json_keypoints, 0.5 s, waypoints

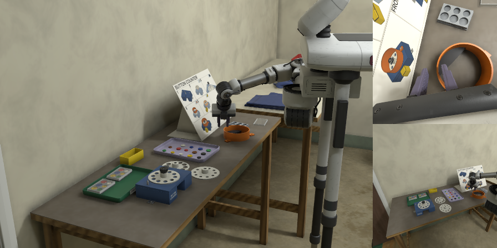R 573 -350 67, 7 -46 -89, -99 -14 0, 30. Base. Camera 363 1716 781, 18 -93 -32, -98 -18 -3
{"arm": {"points": [564.8, -294.5, 172.8, 598.0, -346.0, 66.6, 548.0, -353.3, 66.5]}, "base": [0.0, 0.0, 0.000]}

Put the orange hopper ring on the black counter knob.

{"arm": {"points": [561.8, -290.0, 138.0, 593.4, -343.1, 32.0, 543.2, -349.1, 32.1]}, "base": [0.0, 0.1, 0.000]}
